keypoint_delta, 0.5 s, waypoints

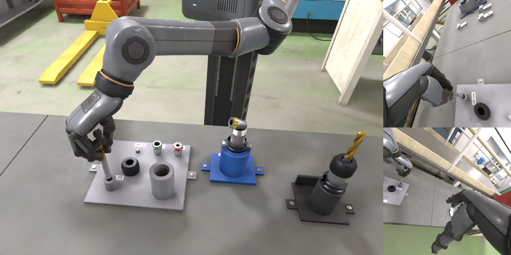R -332 176 710, 0 100 0, -50 0 -87, 96, tips 17 -13 122, 29 106 124, 6 107 125, -18 107 121. L -176 388 380, 10 99 -3, 86 -7 50, 2, tips 17 -36 123, 24 -53 125, 6 -54 124, -14 -43 56. Base. Camera 519, 1 65 76, 100 -2 0

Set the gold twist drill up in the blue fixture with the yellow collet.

R500500500 L499509500499501496507500501t501486495i499512495m500505498r500500500 B500500500
